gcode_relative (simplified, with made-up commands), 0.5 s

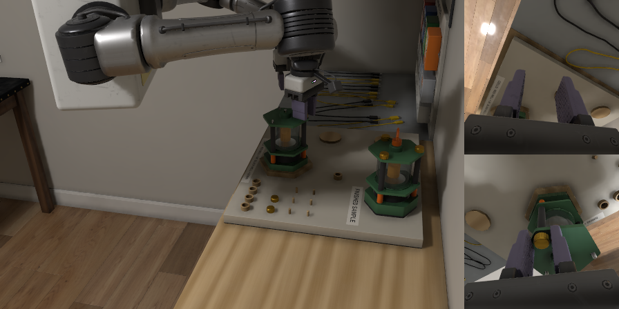R 443 75 185, 0 0 -100, -64 -77 0, 25. L 424 352 153, 0 0 -100, 99 12 0, 42. Base. Camera 339 -1117 728, -6 87 -48, 100 4 -6

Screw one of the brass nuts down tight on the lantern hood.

T1 G91 G1 X0.1 Y0.1 Z0.0 A0.1 B-0.1 C62.4 S25.1
